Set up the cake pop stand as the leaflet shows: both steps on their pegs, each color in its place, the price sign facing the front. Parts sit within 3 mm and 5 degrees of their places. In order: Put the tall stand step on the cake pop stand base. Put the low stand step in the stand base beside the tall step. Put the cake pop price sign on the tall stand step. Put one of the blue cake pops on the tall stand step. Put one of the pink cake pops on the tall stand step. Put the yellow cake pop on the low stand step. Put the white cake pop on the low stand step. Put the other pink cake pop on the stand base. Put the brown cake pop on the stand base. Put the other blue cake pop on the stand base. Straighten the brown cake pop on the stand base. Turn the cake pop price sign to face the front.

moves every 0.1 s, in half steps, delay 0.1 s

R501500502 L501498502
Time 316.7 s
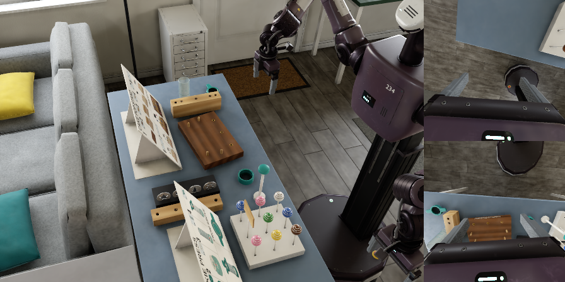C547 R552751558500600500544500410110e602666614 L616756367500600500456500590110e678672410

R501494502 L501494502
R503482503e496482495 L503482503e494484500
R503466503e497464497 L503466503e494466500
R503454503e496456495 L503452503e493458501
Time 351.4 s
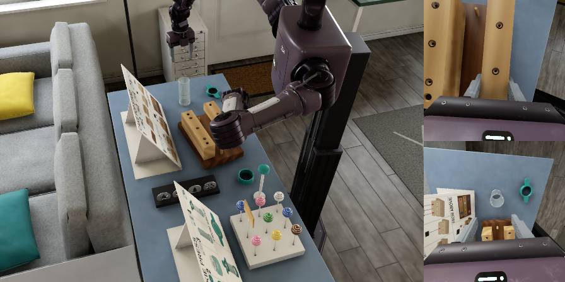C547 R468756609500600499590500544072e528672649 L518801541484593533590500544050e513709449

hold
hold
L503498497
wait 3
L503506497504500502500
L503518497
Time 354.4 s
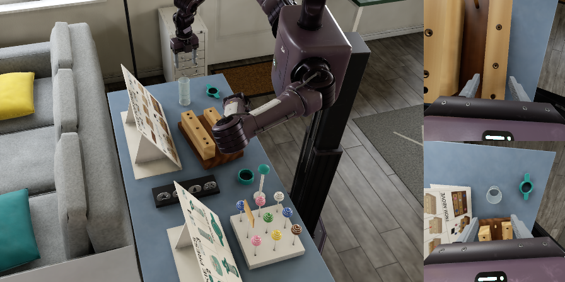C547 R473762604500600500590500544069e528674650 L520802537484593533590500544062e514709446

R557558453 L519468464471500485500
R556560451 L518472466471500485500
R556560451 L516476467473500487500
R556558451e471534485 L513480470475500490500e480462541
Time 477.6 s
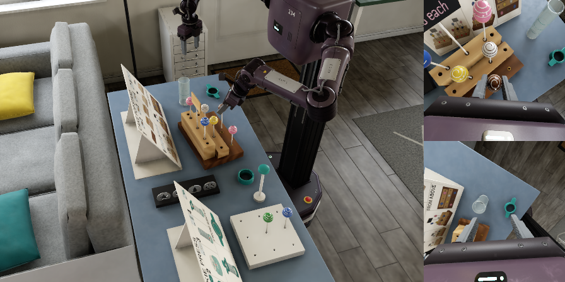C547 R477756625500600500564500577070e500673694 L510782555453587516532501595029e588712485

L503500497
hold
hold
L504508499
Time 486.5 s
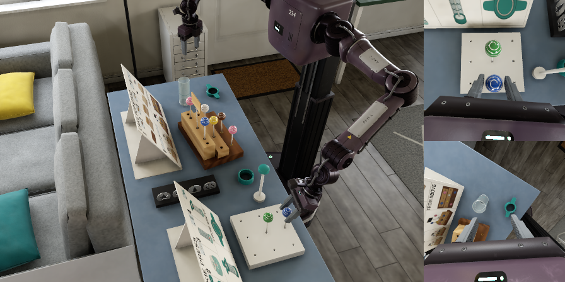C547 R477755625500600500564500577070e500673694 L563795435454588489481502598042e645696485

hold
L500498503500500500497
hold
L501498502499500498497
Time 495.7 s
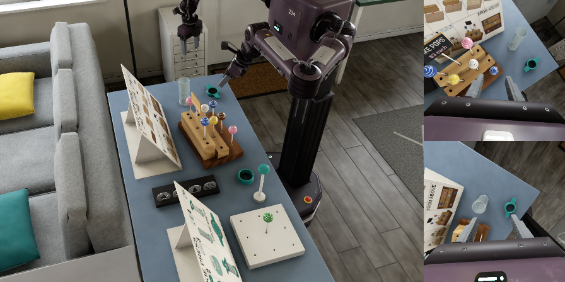C547 R477756625500600500564500577070e500673694 L511757570453586517532499595046e572694490

hold
L503506495
L502518487
L503536476
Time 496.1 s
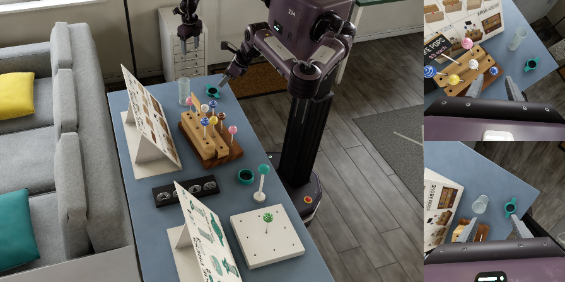C547 R477756625500600500564500577070e500673694 L511757569453586517532499595046e572694490

L504550468
L501564459
L500572455
L503568458497500500500e538528486
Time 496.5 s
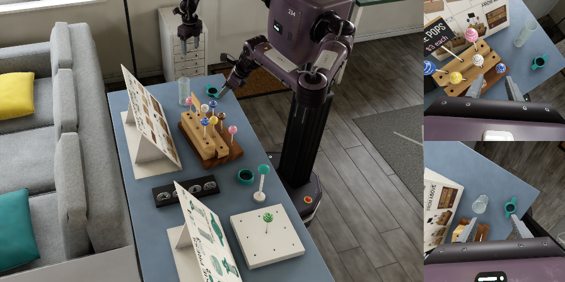C547 R477756625500600500564500577070e500673694 L511768563453587517532499595046e579701486

L504556465
L502538475
L504524486
L502510493
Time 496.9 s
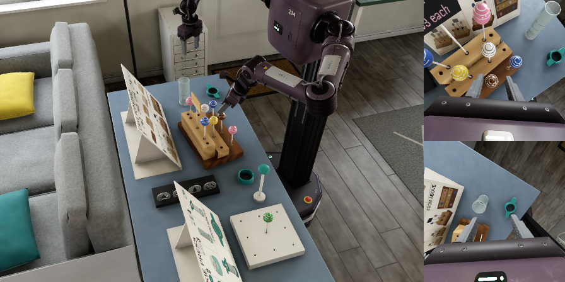C547 R477756625500600500564500577070e500673694 L511781555453587516532500595046e586707484

L502502499
hold
hold
hold
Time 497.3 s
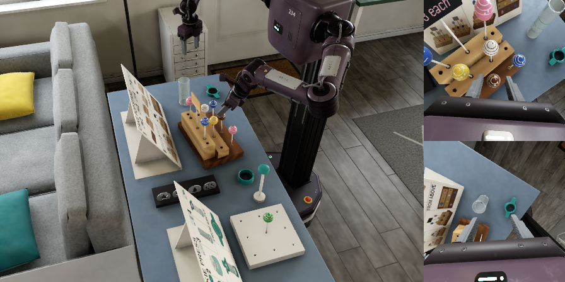C547 R477756625500600500564500577070e500673694 L510782554453587516532500595046e587707484

hold
hold
L503496500
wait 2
L503500500
hold
L503504500
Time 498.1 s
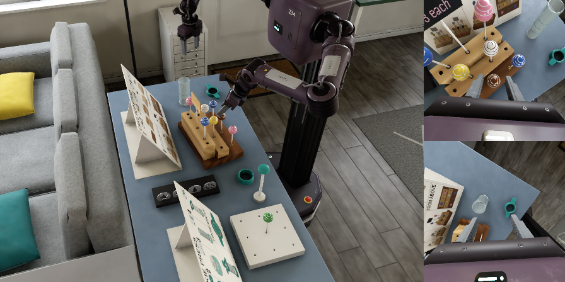C547 R477756625500600500564500577070e500673694 L510782554453587516532500595046e587707484

L501514502
L498530501
L498544501
L500544500
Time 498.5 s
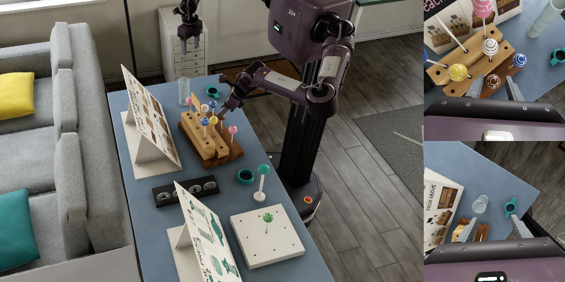C547 R477756625500600500564500577070e500673694 L510786555453587516532500595046e587709484

L500532500
L500518500
L503508500
hold
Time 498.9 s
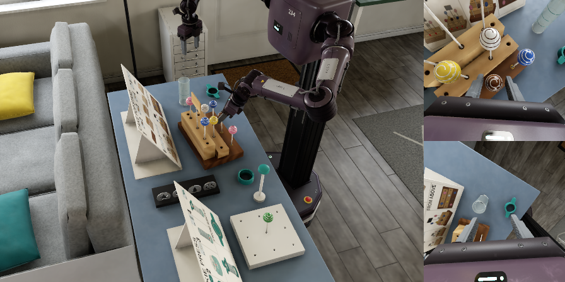C547 R477756625500600500564500577070e500673694 L509793555453587516532500595046e587713485

hold
L503498500500500500497
L503498500500500500496
hold
hold
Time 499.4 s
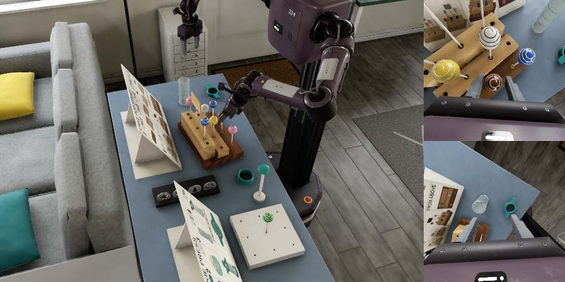C547 R477756625500600500564500577070e500673694 L510793555453587516532500595046e587713485

L502498499501500502497
hold
L503500500500500500497
hold
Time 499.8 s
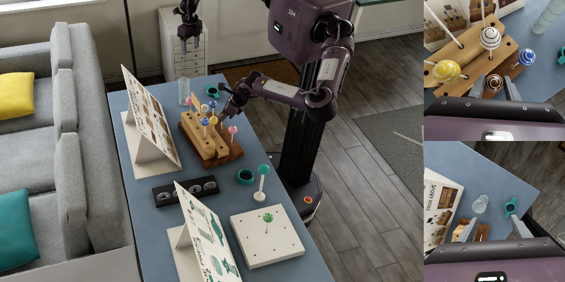C547 R477756625500600500564500577070e500673694 L509793555453587516532500595036e587713485

L503500500500500500497
hold
hold
L503498500500500500497
hold
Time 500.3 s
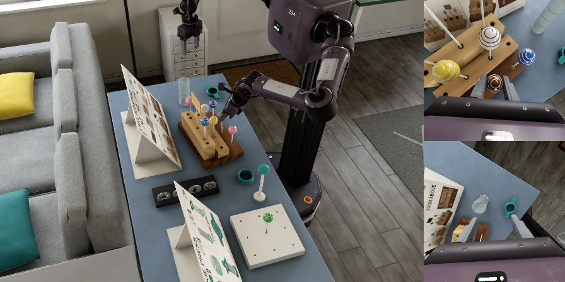C547 R477756625500600500564500577070e500673694 L509793555453587516532500595033e587713485

hold
hold
hold
L502494499501500502497e500494497
L503490497501500504496e506492495
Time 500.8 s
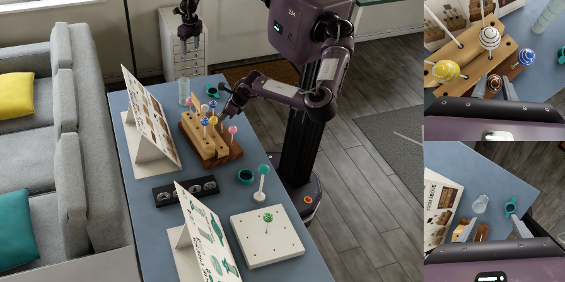C547 R477756625500600500564500577070e500673694 L509793555453587516532500595030e587713485

L504492499502500506500
L504498499502500506500
L506504498
L504506499501500502509
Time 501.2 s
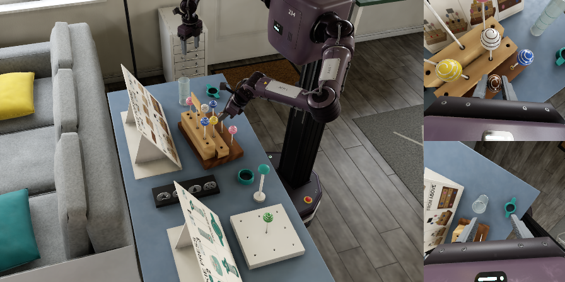C547 R477756625500600500564500577070e500673694 L510792555450585518532499595028e590713484

L503506500
hold
hold
L503498500500500500509
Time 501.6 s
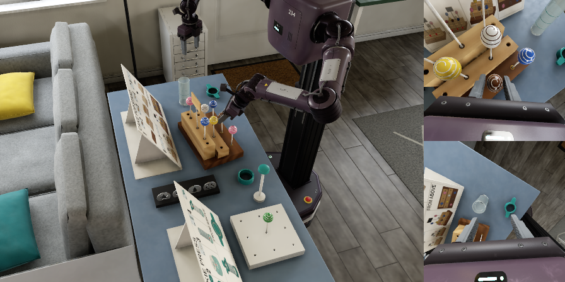C547 R477756625500600500564500577070e500673694 L510794555450584518532499595037e590713484

hold
hold
hold
L507488499
L516476497500500500540
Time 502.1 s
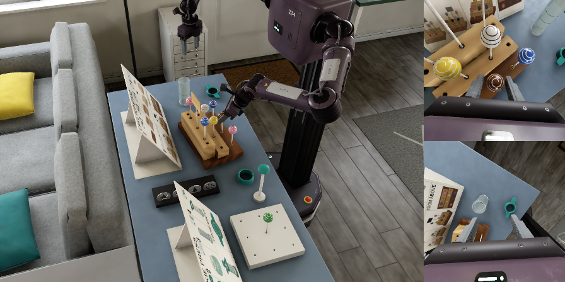C547 R477756625500600500564500577070e500673694 L510793555450585518532499595046e590713484

L526456493500498500540
L535438491500496497540
L533420495502490490500e493454495
L527408500504480480500e463444500
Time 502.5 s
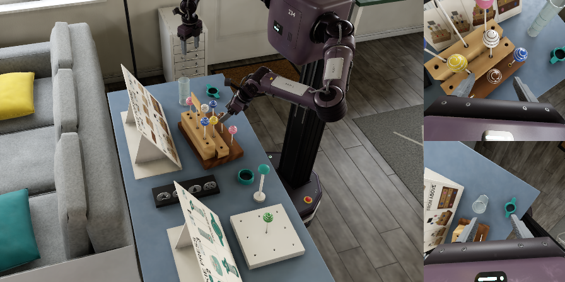C547 R477756625500600500564500577070e500673694 L515784553450585517531499595089e594709482

L524404503503476476500e450442507
L521406503503474476500e450432512
Re497500497 L517408501503472476500e456412517
L510414499503474476500e465400520
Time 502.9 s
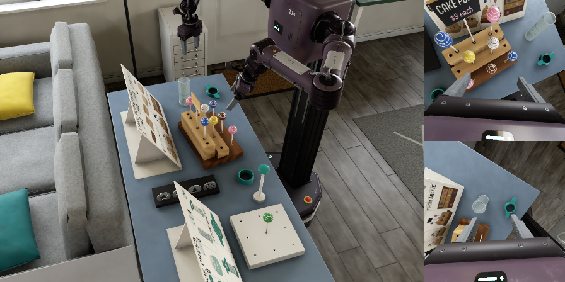C547 R477756625500600500564500577070e500673694 L520764553461591513514492599100e586696483

L492430494503474476500e467404529
L471448488502472475500e464412537
L442472479500472476500e454424548
L420492472500472479500e445434559
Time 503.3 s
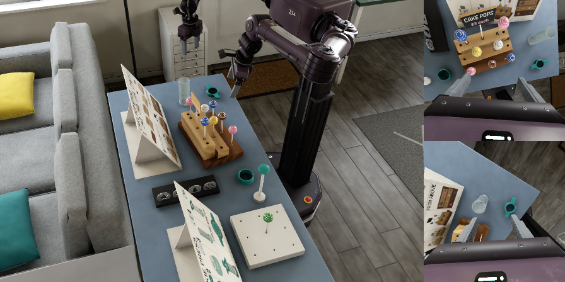C547 R477756625500600500564500577070e500673694 L518749552476597508492490599100e579675489

L410502467498472480500e436454567
L411506469497472481500e429478570
L422514472495474483500e430488575
L435520474495478486500e436498572
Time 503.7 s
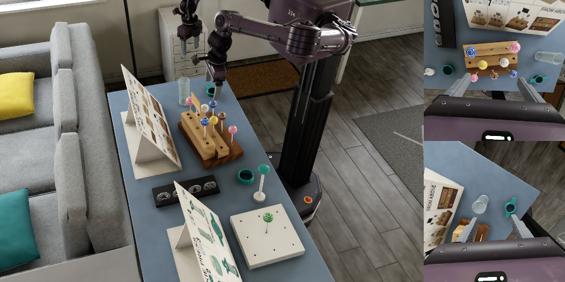C547 R477756625500600500564500577070e500673694 L498749546491600503469494595100e565665503

L456516480496484490500
L477512489498490494500
L492506494
hold
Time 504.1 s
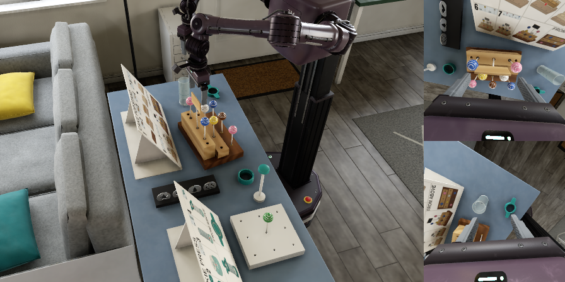C547 R477756625500600500564500576070e500673694 L487752542500600500457500590100e555665515

L504500499
L503500500500500500500
L503500500
hold
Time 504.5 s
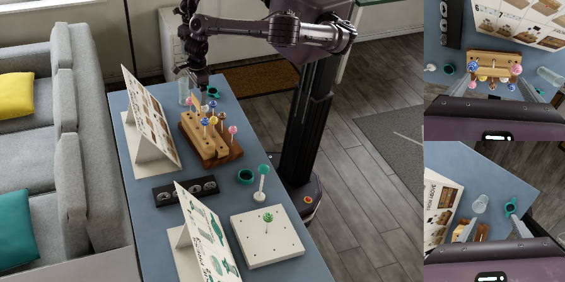C547 R477755625500600500564500577070e500673694 L486753541500600500456500590100e555665515

hold
hold
L506498498
hold
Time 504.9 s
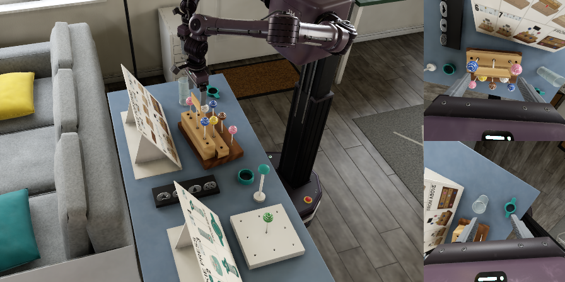C547 R477756625500600500564500576070e500673694 L486753541500600500456500590100e555666515

hold
L504500499
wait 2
L504508499
L503518497
L500532494
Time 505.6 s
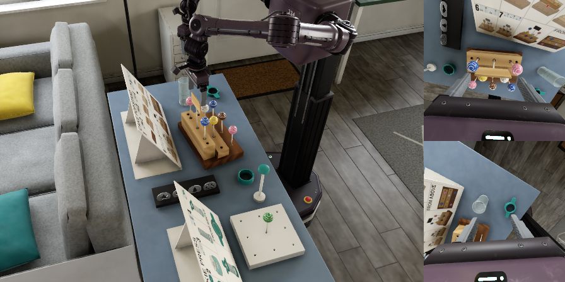C547 R477756625500600500564500577070e500673694 L486754541500600500456500590100e555666515

L499540493
L500536494
L502524496
L504510499
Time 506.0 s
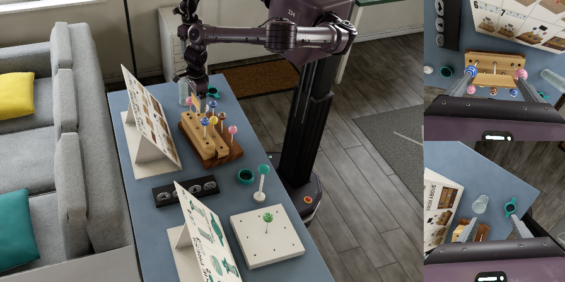C547 R477756625500600500564500577070e500673694 L486762540500600500456500590100e553670514

hold
hold
L504498499500500500473
hold
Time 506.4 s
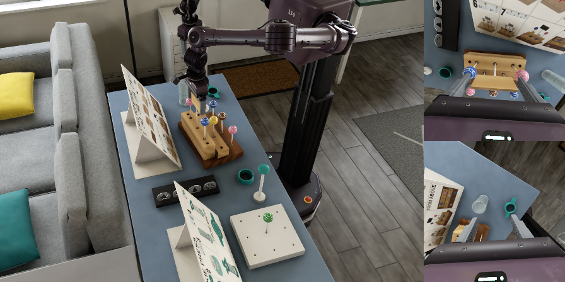C547 R477756625500600500564500577070e500673694 L486763540500600500456500590100e553671514

hold
hold
hold
hold
hold
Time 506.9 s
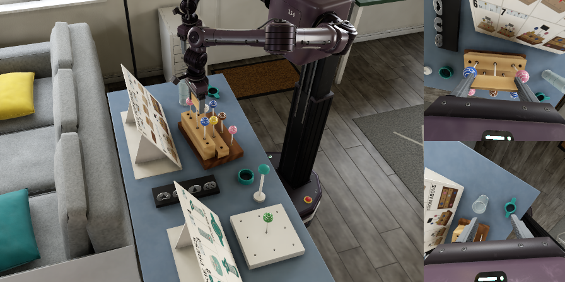C547 R477756625500600500564500577070e500673694 L486763540500600500456500590080e553671514

hold
L503500497500500500493
L503500497500500500504
hold
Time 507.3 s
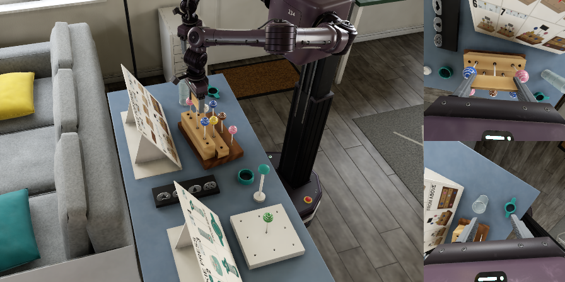C547 R477756625500600500564500577070e500673694 L486763540500600500456500590079e553671514

L504500499498500501500
hold
hold
hold
L504496499496498501500
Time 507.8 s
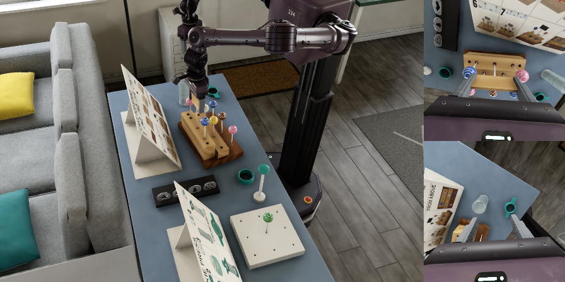C547 R477756625500600500564500577070e500673694 L486763540500600500456500590079e553671514

L506494500494498502500
L506496500
L504502499
hold
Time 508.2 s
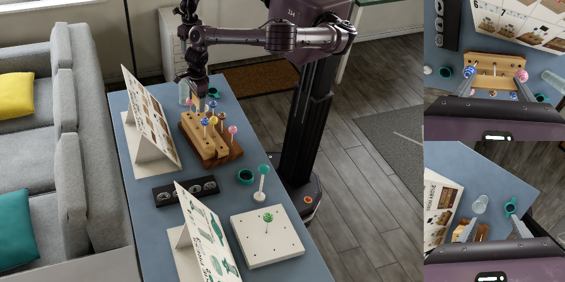C547 R477756625500600500564500577070e500673694 L486763540499600498455501590079e553671514

hold
hold
L503500497498500501521
hold
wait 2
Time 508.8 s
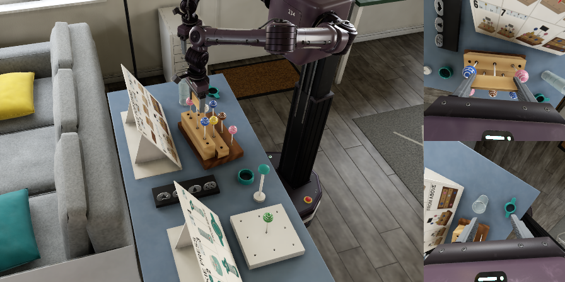C547 R477756625500600500564500577070e500673694 L486763540499600499456501590079e553671513

hold
hold
hold
hold
